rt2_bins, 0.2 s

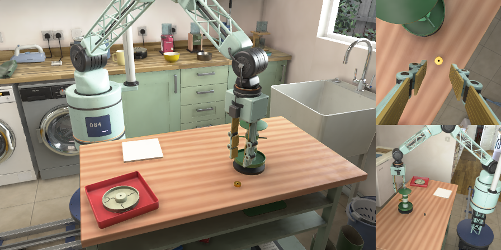R 834 469 132, -1 0 -100, 95 32 -1, 54. Camera 1646 1 703, -85 28 -44, 31 95 0

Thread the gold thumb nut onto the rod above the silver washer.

0 130 127 90 129 128 154 177
